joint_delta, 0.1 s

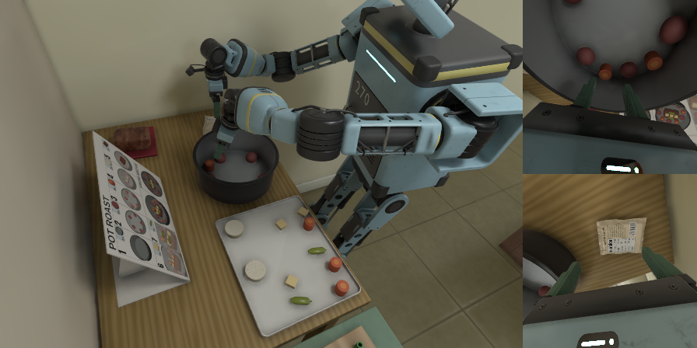R joints 55 28 -29 82 44 -115 23, 518 -300 128, 0 0 -100, 0 -100 0, 110. L joints 97 -1 -108 69 82 -63 -124, 526 -67 114, 28 -10 -96, 32 95 0, 48. Torso joints 519. Base. Camera 591 693 808, -19 -66 -72, -98 19 8

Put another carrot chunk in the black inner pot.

R501500500500500499501500 L544579511627540449531500 B500500500
